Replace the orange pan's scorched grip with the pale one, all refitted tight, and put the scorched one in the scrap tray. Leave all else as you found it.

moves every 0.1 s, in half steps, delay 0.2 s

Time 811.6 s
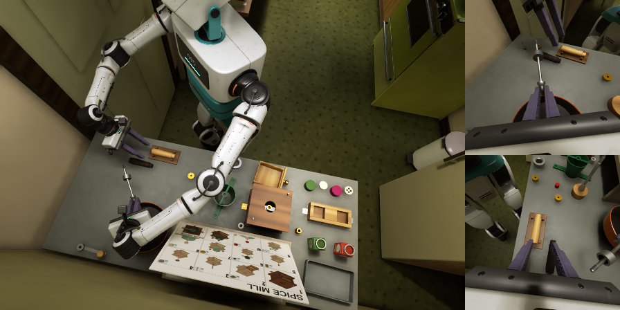C568 R421743351543590490478500402050e394691431 L417742296476574562593500537011e492684299

R519520505
R508512499500500500500
hold
hold
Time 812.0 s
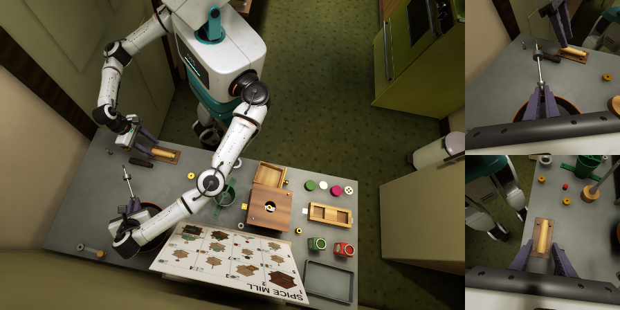C568 R427748354542590491479500402050e394695435 L417742296476574562593500537011e492684299

hold
hold
R504510501500502500500
R510524500500504502500
R516534499
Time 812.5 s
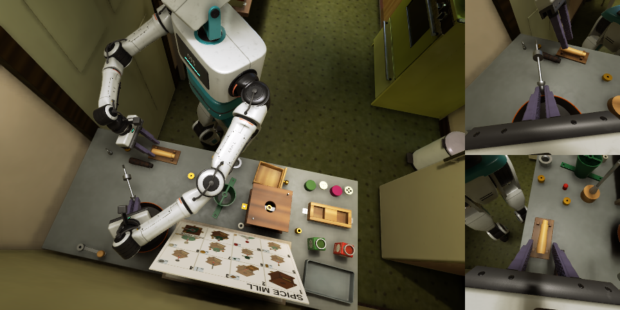C568 R428749354542590491479500402050e394695435 L417742296476574562593500537011e492684299

R520538497
R516536497
R512528498
R508514499
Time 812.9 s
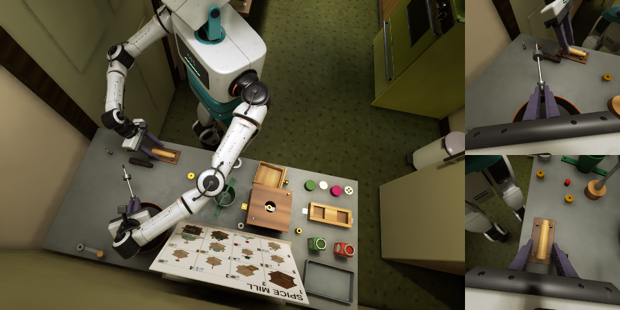C568 R431757353541591490477500403050e396699435 L417742296476574562593500537011e492684299

hold
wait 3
R498500500
hold
R498500500
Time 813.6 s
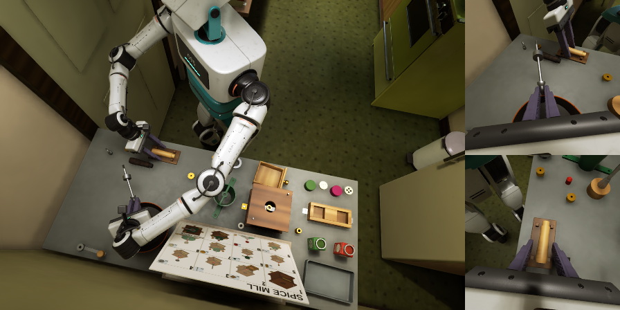C568 R432759353541590490477500403050e397700434 L417742296476574562593500537011e492684299

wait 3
R500500500500500500460
R500500500500500500460
R502500500500500500460
hold
R500498500500500500460
